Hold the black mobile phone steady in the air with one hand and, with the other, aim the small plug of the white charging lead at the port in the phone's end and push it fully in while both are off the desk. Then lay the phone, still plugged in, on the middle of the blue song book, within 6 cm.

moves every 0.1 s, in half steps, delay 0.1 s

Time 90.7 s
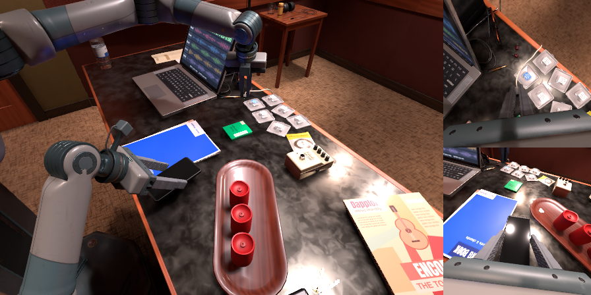C544 R465627356549574546569500427073e412628258 L518624447505597524599499483010e438549465

R477462577e548448548 L410472420499540502500
R478464575501496498500e555432536 L410472417499540502500
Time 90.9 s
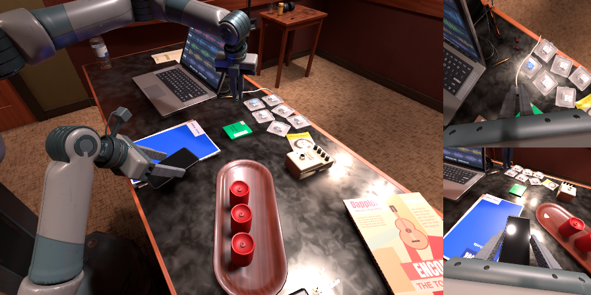C544 R464624363548574547570500428073e415625264 L511622441508597523596499471010e434548468

R478462575e554430538 L410472417499540502500
R477462577e552426541 L409474419499540502500
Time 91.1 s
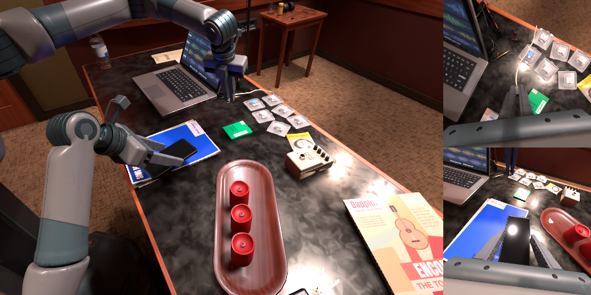C544 R462621370548574547570500429073e419620268 L503619434511597522592499460010e430547471

R477462577500496500500e554416542 L410474420499540502500
R476464574e546420544 L412474421498538503500
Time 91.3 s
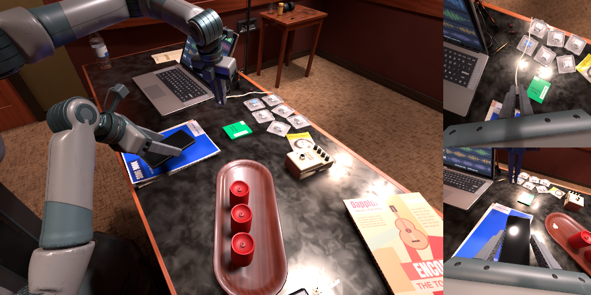C544 R460618377548574548571500429073e424614271 L496617427514597521586499449010e428547473

R480468565e538428542 L416476423500534504500
R483474551e530440532 L422478427501530503500
